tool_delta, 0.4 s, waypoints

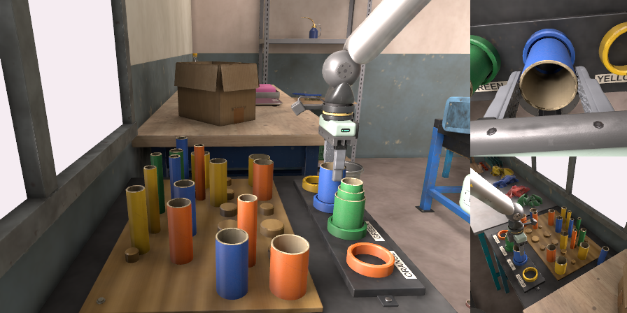R 223 267 747, 0 100 0, -5 0 100, 57. Base. Camera 363, 0 30 95, 100 0 0

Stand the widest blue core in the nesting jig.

R500500520500500500498 B500500500
